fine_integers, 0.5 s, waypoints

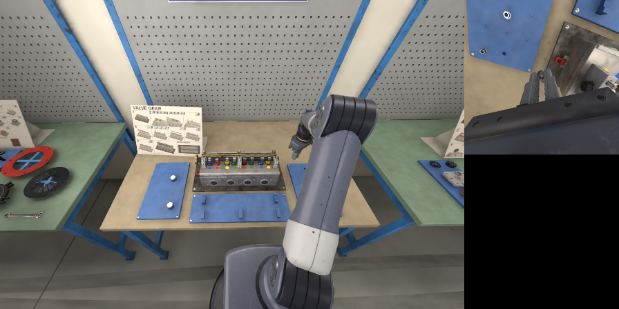R 574 -165 150, -1 1 -100, -59 81 1, 12. Base. Head 0 48. Camera 20 153 778, 67 0 -74, 0 -100 0
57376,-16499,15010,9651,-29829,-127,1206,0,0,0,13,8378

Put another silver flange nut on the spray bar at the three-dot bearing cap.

58683,-11077,19404,18804,-25124,-68,38,4,-37,-1,3,8366
